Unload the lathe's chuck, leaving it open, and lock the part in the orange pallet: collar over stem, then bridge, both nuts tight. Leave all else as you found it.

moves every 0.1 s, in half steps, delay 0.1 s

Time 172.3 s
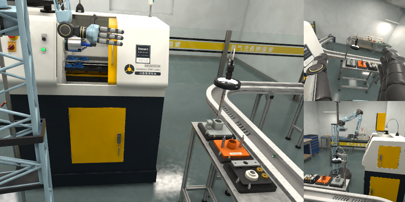C525 R458561595599506511512482402152t500408676i530590678m500590678r470590678e366444596

hold
Ri500503499r500503499
Ri500513494r500513494
Ri500520490r500520490
Ri500528482r500528482
Ri500522485r500522485
Ri500515489r500515489
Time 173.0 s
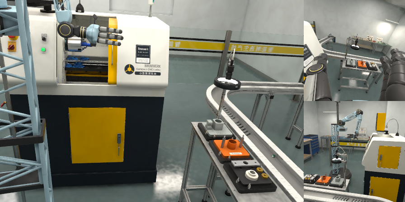C525 R458561595599506511511482402152t500407676i530613666m500590678r470613666e366444596

Ri500507494r500507494
hold
Ri500501499r500501499
R491514481507508510500t500504500m500497500
R478536449516522527500t500507500m500493500
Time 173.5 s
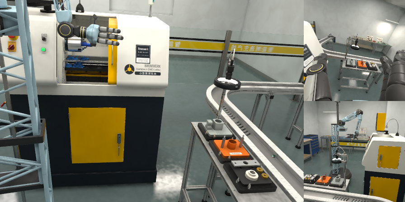C525 R458562594599508509510484402152t500408676i530621660m500589678r470621660e367443596

R465552428523532538500t500510500m500490500
R456556421523536542500t500511500m500490500e545452464
R444554424523538540500t500510499m500490499e545452462
R434552429525540540500t500508499m500489499e543454463
R425550433525542538500t500506499m500489499e539456463
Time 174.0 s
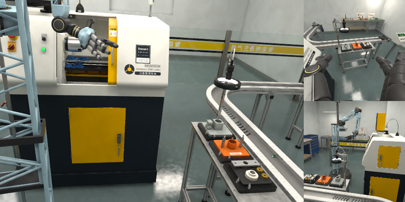C525 R446576575591540486483504402127t500423676i530623659m500573678r470623659e376433589

R417546438525542538500t500506500m500490500e537458463
R411544442525544536500t500507500m500490500e535462463
R406540449525546536500t500508500m500489500e535464463
R400536455525548534500t500508500m500488500e533468463
R395532464522548532500t500509500m500488500e534470465
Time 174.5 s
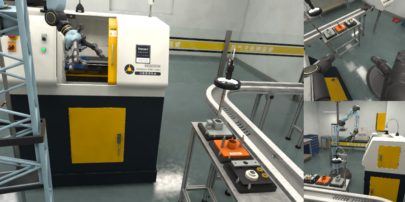C525 R426586562569566470450514415104t500431676i530623659m500559678r470623659e382426583

R393528470522548530500t500509500m500488500e534474467
R390526478522548530500t500509500m500488500
R389522484522550530500t500509500m500488500
R387520490520550531500t500509500m500488500
R386514499520550529500t500509500m500488500
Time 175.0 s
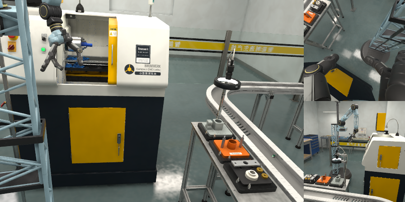C525 R395594556534587464415511449072t500444676i530623659m500539678r470623659e389420575

R386512505518552529500t500509500m500488500e540492475
R387508513518552529500t500510500m500488500e544496477
R389506518518554527500t500511500m500496500e543500479
R392502526518554527500t500512500m500496500e537502483
R392500532516554527500t500512500m500497500e535506485
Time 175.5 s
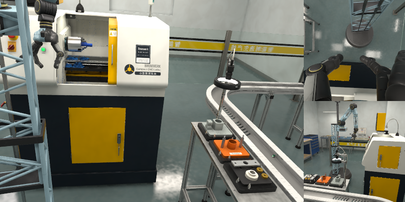C525 R369596559503595470401499487047t500456676i530623659m500527678r470623659e393418572

R397498540516554527500t500512500
R401496546516554527500t500512500
R408492551514554527500t500503499m500495499
R414490555514554527500t500509497i500499501m500483495r500499501
R422490558514556527500t500502500i500502498m500500501r500502498
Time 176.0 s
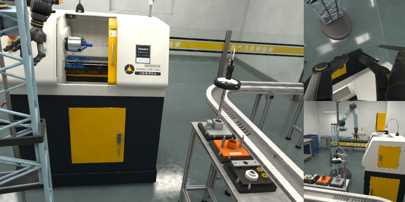C525 R343595570473596488407478531029t500470676i530623659m500522677r470623659e397419570

R429488564514556527500t500502500m500501500
R435486567514554527500t500502501m500509502
R441484571514554527500i500503497m500505501r500503497
R451484572514554527500
R459484573514554525500
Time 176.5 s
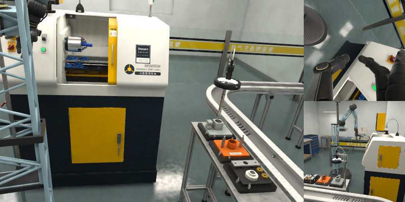C525 R326592587454588516438456565025t500474676i530622659m500522678r470622659e400423573

R468482575514554525500
R475482574514554527500i500504496r500504496
R486482575514554527500
R494482575514554527500
R501480572516554527500
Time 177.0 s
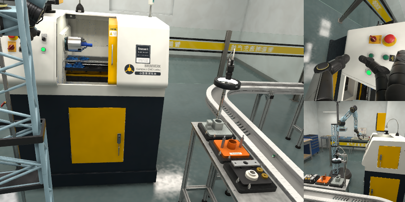C525 R319586608452573549488439578025t500475676i530622659m500523678r470622659e405433578

R509480568516552527500
R519480565518552527500
R527482562518552527500
R534482558520552529500e549590516
R540480551520552529500e551596512
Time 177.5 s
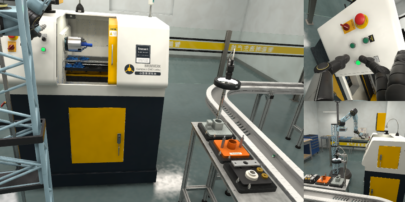C525 R323581623463556574531432567025t500475676i530622659m500523678r470622659e412445581

R551480544522552526500e549598510
R555480538524552526500e543602511
R544486527519540519500e531582508
R523494512511522509500
hold
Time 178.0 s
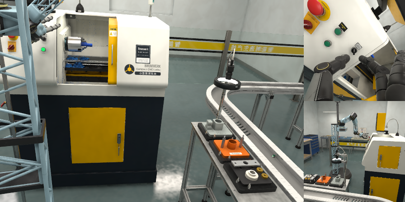C525 R335576633486538592566434537025t500475676i530622659m500523678r470622659e424467583

hold
hold
R497508514
R492514527500498500500
R491520535
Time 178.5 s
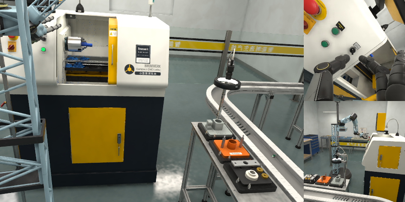C525 R335577635487537592566434536025t500475676i530622659m500523678r470622659e423469583

R490520533500498500500
R492518531500498500500
R492516531
R494514529500498500500
R496512524
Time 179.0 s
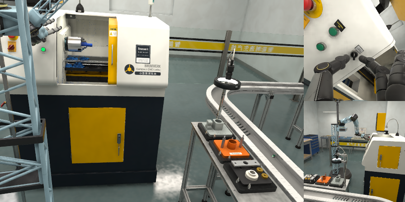C525 R332582643486537592566434537025t500475676i530622659m500523678r470622659e421471586

R499506514
hold
hold
hold
Rt500503500i500503497m500497500r500503498
Rt500504500m500495500
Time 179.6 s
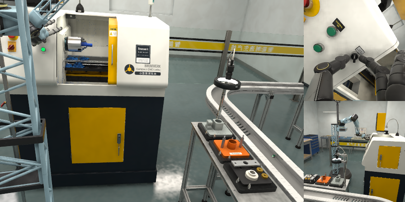C525 R332583646485537592565434537025t500475676i530622659m500523678r470622659e420472587

Rt500504500
Rt500504500i500503497m500495500
Rt500504500m500495500
Rt500504500m500495500
Rt500504500m500495500
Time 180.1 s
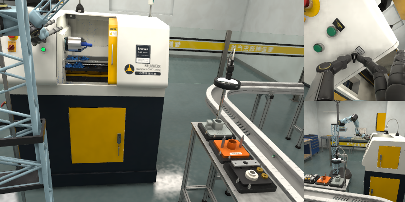C525 R332583646485537592565434537013t500480675i530621660m500516678r470624657e420472587

R500500500500502506500t500504500m500495500
R500500500494514533500t500504500m500495500e541540481
R500500500491524561500t500504501m500499500
R500502500488532579500t500504500m500500499e594606447
R500502502488532583500t500502499m500493497
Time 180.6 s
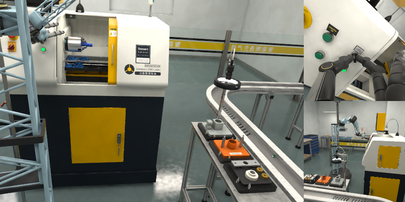C525 R332583646485537592584456531005t500485676i530621661m500514679r470625657e427479583

R500500502488534583500t500509495i500501499m500482492r500495505
R500500500488532583500t500515492i500497502m500471486r500493506
R498500500488532583500t500517491i500493505m500468484r500493506e564634423
R498500500488530581500t500517492i500493505r500490508
R498500500490530579500i500496503m500469484r500493505
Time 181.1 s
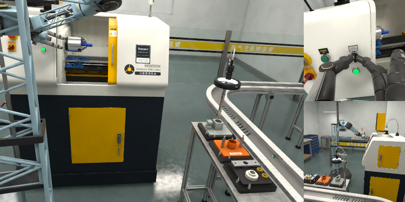C525 R332583646486538592595532501004t500486675i530610669m500513678r470614666e448515564

R498500500490530577500i500499501r500495503
R496500500490528577500r500497502e514638417
R496500500492528575500e507618427
R496500500495522561500e501566458
R496500500498512532500
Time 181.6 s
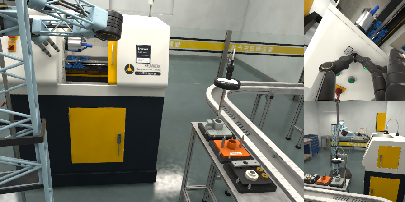C525 R333583646486538592555580476003t500486675i530609670m500513678r470605672e451543548

hold
hold
Rt500512494i500499500m500477489r500502499
R496500500502498500500t500504498i500499500m500492497r500501500
Rt500499500i500501500m500501500
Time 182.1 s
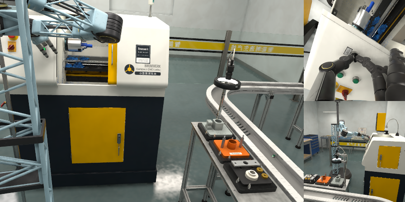C525 R332583646486537592551582474004t500486675i530607671m500513678r470606672e451543547

R498498494i500500501
R504488470t500499500i500498502m500501500
R514476445t500499500i500500501
R538468447496502502500t500496500i500502499m500502499r500502499
R562470473489504509500t500492500i500508494m500506499r500508494
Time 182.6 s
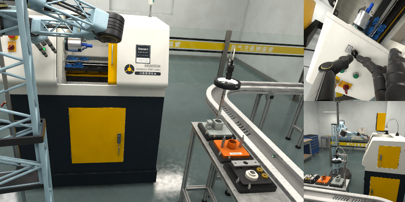C525 R334580639485537592551582475007t500485675i530607671m500515679r470605672e453542544

R587474510483504513500t500489501i500511492m500509500r500510493
R605476530479506516500t500487501m500511500r500515489
R615474537477508518500t500487500i500509492m500512500
R613474540477506518500t500491500i500507494r500507494
R609476542477506518500i500505496r500505496
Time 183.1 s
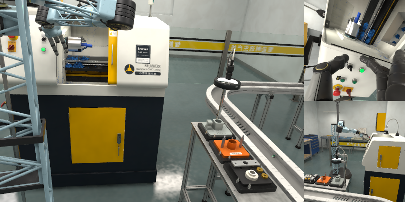C525 R357574642485549586538583459035t500470676i530618663m500528678r470619662e466525529

R604480548479506516500r500505496
R587488566481506515500i500505496
R566498583481506513500r500503497e494418531
R546506603483504511500
R533512614485504511500i500502498
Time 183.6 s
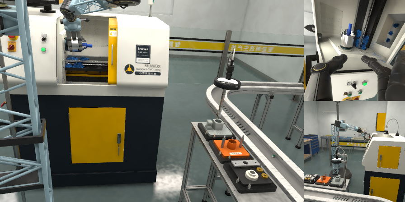C525 R380571661481562576524578443042t500467676i530623659m500531678r470622659e470497528

R527518618487504511500r500504497
R525518616487504509500
R525518616487504509500r500502498e441446601
R523520615487504509500e437452597
R520530607488504507500e435468593
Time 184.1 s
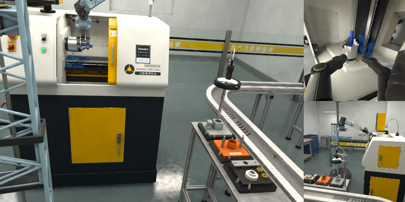C525 R386575688478568570515574434042t500467676i530623659m500531678r470625657e460486547

R517540597492504505500
R512554585496502502500
R508566574
R505568566
R504562558
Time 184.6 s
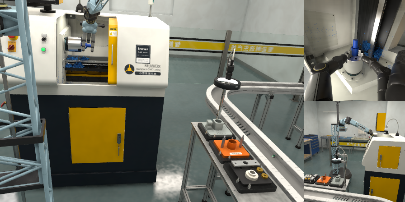C525 R390587710476570568511571430042t500467676i530623659m500531678r470625657e446486567

R503546538
R501528518
R502512504
hold
hold
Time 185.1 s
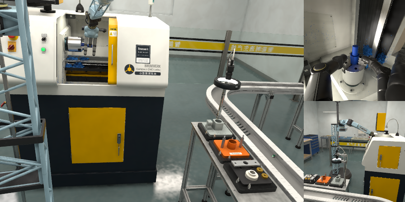C525 R391594718477570568511571431042t500467676i530623659m500531678r470624657e441495573

hold
hold
R499512510
R498526522
R496536530
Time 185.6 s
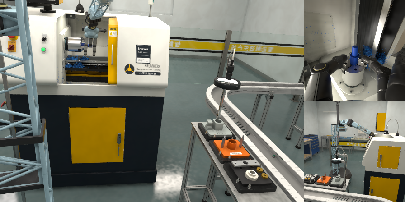C525 R390597720477570568512571430042t500467676i530623659m500531678r470624657e439498575

R498534530
R498530526500500500500
R496526524
R494524523
R493520519
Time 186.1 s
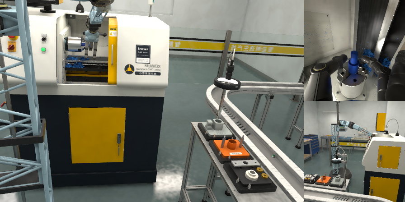C525 R390604726477570567512571430042t500467676i530623659m500531678r470624657e435506578

R495510512
hold
R500500500
hold
hold
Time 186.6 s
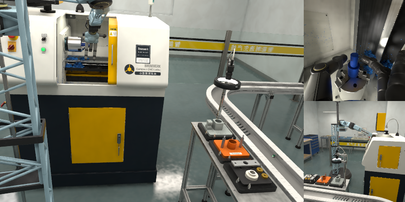C525 R389606728477570567512571430042t500467676i530623659m500531678r470624657e433509580

Rt500503500i500502498m500497500
Rt500507500m500493500
Rt500510500m500490500
Rt500511500m500489500
Rt500505499i500501499m500492498r500498501
Rt500501500i500503497m500499500r500500499
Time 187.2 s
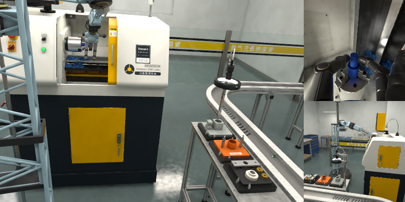C525 R389606728477570567512571430022t500476676i530622659m500521678r470624657e433509580

R500498500t500505498i500502498m500492497r500500501
R500494500t500514495i500499500m500479492r500497503
R500492500t500523491i500495504m500468485r500495504
R500492500t500523490i500493505m500467483r500492506
Ri500494504m500467484r500492506
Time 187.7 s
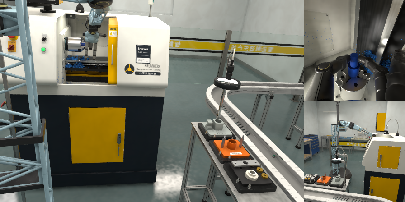C525 R389605728477570567512571430017t500479675i530614666m500519677r470618662e433509580

Rt500521491i500496503r500492506
Ri500499500m500468484r500492505
Ri500501499m500468485r500492505
Rt500520492r500492505
R506500500r500493504
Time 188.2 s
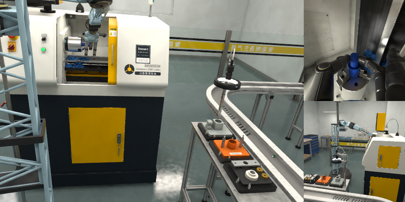C525 R389605728477570567512571430017t500479675i530604673m500519677r470608669e433508580

R514500501r500493504
R528498504500502498500m500469485r500493504
R538498505500504496500
R540498501502506494500i500505497r500494503e506492498
R538496493503510492500e510476493
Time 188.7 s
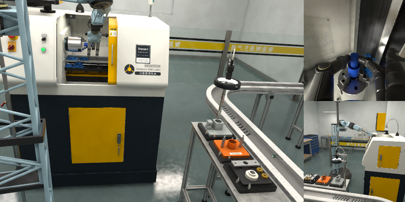C525 R396605729480571568512571430017t500479675i530603673m500519677r470598675e434509579

R529488482505512490500e517472489
R516480469507510491500e527468480
R503480458510506493500e537476465
R496476452510504493500
R488474445511500491500
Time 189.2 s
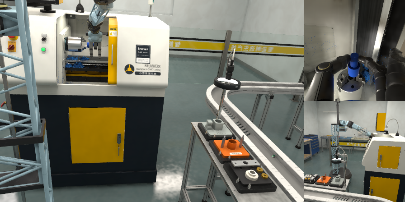C525 R400601721490567573512574434017t500479675i530608670m500519677r470595676e441503573

R482470441511498489500
R475466432515496485500
R468464422517494481500
R469466408518488475500e554544418
R474470396520480466500e552532416
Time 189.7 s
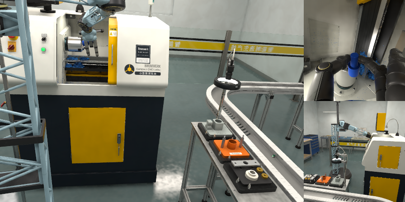C525 R394593705495560580524578443017t500479675i530608670m500519677r470595676e452510559

R479476387519476462500
R481480381519474460500
R489484382515476459500
R501490384509480459500
R520500386503490460500
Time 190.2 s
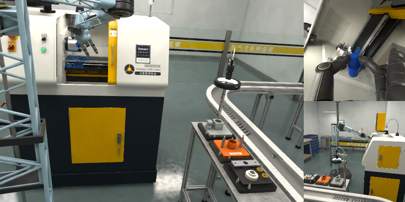C525 R390587677497548587559572462017t500479675i530608670m500519677r470595676e464513539

R536510387497500460500e524462450
R544516388495506460500e519466458
R548518390493506460500e515462465
R550518390491508461500e510468471
R550518392491510461500
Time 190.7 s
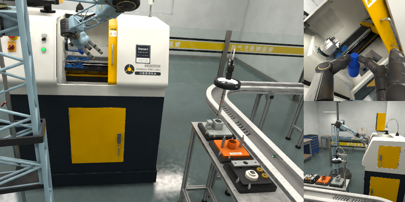C525 R400589649513548587579548461017t500479675i530608670m500519677r470595676e470504526

R548518396489516465500
R549524404484524471500
R548526414477536482500
R546528422473546488500e492518529
R544530424469550492500e488532531
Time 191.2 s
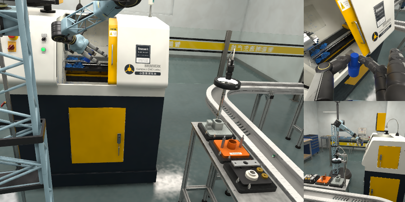C525 R412593625540552575578524442017t500479675i530608670m500519677r470595676e471499523

R547530426469552494500e486538531
R545528430469552494500e488540529
R541528435471550494500e488548525
R532520449478538496500e488528523
R520514468486524497500e490502525
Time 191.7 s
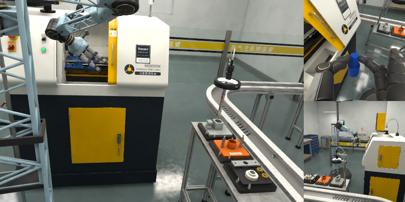C525 R424600606567564537546504411017t500479675i530608670m500519677r470595676e469509529

R511508485492512497500e492492523
hold
hold
hold
hold
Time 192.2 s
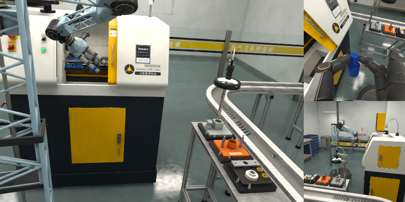C525 R425601604570564532541500409017t500479675i530608670m500519677r470595676e468508532

B500500498
B500500494
B500500487
B500500480
B500500473
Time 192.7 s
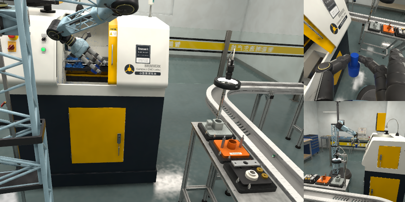C525 R429601602571564529538500408017t500479675i530608670m500519677r470595676e470508528

B500500467
R502500498 B500500460
B500500454
B500500448
B500500443
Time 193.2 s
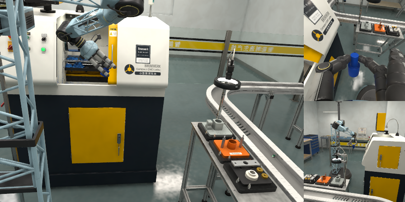C525 R445601592574564520526500404017t500479675i530608670m500519677r470595676e475508516

B500500438
B500500434
B500500429
R502498498 B500500425
B500500421
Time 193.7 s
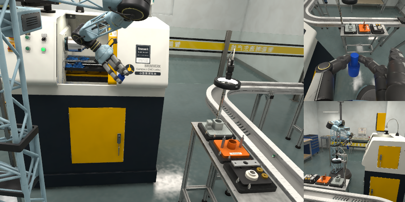C525 R471601569577564503504500400017t500479675i530608670m500519677r470595676e482508489

B500500419
B500500416
B500500415
B500500413
B500500413
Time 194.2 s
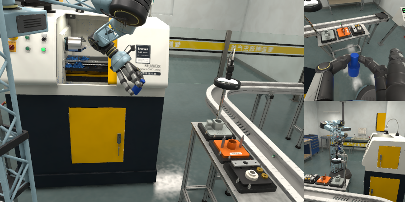C525 R494601532575564481475500403017t500479675i530608670m500519677r470595676e482507452

B500500412
B500500413
B500500414
B500500415
B500500417
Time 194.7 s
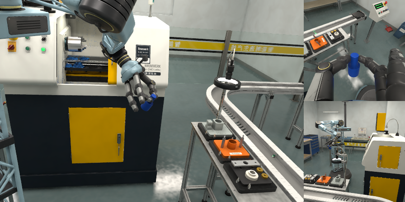C525 R506601488565564460448500415017t500479675i530608670m500519677r470595676e471507416

B500500419
B500500423
B500500426
R500500502 B500500430
B500500434
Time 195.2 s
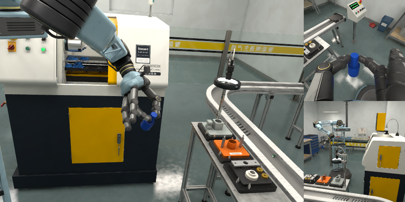C525 R505601444551564442425500434017t500479675i530608670m500519677r470595676e448507382

B500500439
B500500445
B500500450
B500500456
R500500502 B500500462
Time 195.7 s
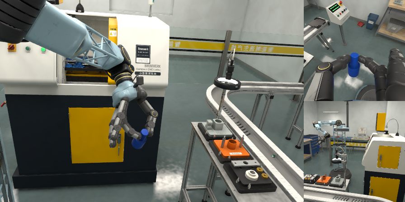C525 R498601419540564434415500448017t500479675i530608670m500519677r470595676e433508369

B500500469
B500500475
R500498502 B500500482
R500498504 B500500489
B501500496
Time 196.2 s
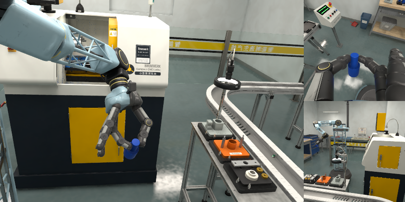C525 R493601406534564431410500456017t500479675i530608670m500519677r470595676e422508361

B506500499
B515500500
B527500501
B538500501
B548500501
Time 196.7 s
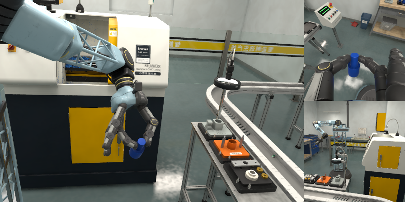C525 R499601408534564431410500456017t500479675i530608670m500519677r470595676e426508363

B556500501
B563500501
B568500500
B572500500
B574500501
